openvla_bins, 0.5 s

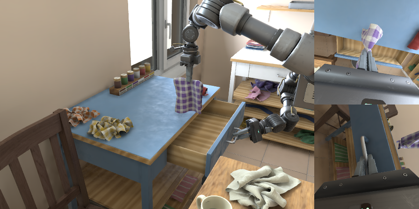R 387 158 1345, -95 31 -4, -29 -92 -26, 11. L 148 -120 1265, 1 91 43, 50 -37 78, 3. Base. Camera 1385, -1 -90 -43

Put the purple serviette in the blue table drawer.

135 130 124 128 128 128 0 128 128 128 128 128 128 0 128 128 128
